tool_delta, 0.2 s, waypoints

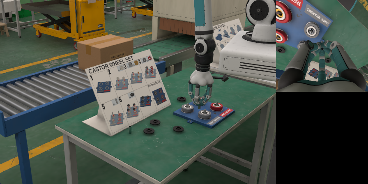R 278 614 1342, -1 100 -1, -90 -1 -44, 7, tips 0 -11 146, 12 -4 147, 8 9 146, -6 9 147, -10 -3 147. Base. Camera 722, 0 39 92, 100 -1 0

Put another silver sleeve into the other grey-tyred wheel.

R489465504501500500493t500508495i486503492m492491494r509491494l512503493 B500500500
